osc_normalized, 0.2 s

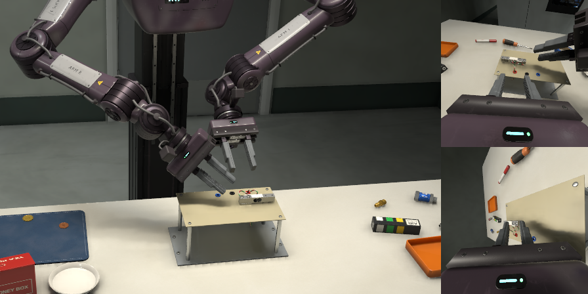R 633 -79 153, 48 66 -57, -7 -62 -78, 22. L 551 -3 139, 89 -8 -44, -9 -100 0, 40. Camera 1874 -632 1006, -80 35 -49, 36 93 6

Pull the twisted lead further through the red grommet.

[-0.063, -0.083, 0.127, 0.000, 0.000, 0.000, 0.27, 0.000, 0.000, 0.000, 0.000, 0.000, 0.000, 0.27]
